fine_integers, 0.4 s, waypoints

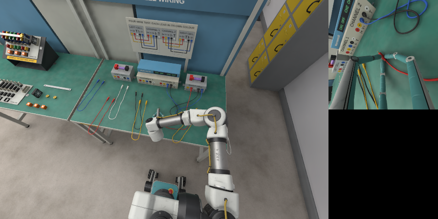R 614 154 13, 79 14 -59, -58 -10 -81, 12, tips 0 -13 199, 12 5 199, -11 5 199. Base. Camera 126 10 985, 47 10 -88, 20 -98 0
61352,15423,1297,-17742,14847,-7513,1234,0,-1284,19949,1170,457,19883,-1144,454,19897,0,0,0

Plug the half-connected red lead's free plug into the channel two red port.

61370,15400,1092,-17726,14887,-7525,560,0,-984,19849,770,457,19783,-744,454,19797,-4,-4,1
